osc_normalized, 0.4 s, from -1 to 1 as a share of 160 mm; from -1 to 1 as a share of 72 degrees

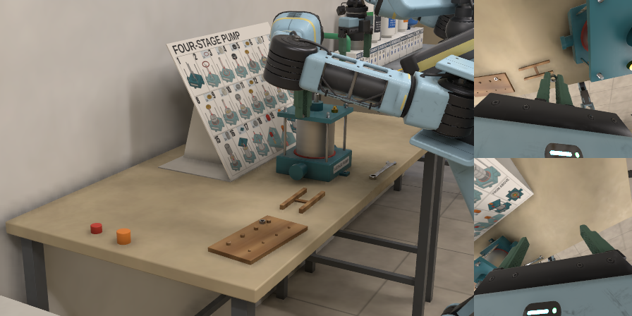R 554 -475 262, -1 0 -100, -35 -94 1, 101. L 478 64 202, -1 0 -100, -47 -88 0, 12. Base. Camera -266 1669 638, 48 -82 -30, -86 -50 0

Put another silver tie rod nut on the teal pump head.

[0.000, 0.000, 0.000, 0.000, 0.000, 0.000, -0.85, 0.409, -0.415, 0.193, 0.002, 0.000, 0.126, 1.00, 0.000, 0.000, 0.000]
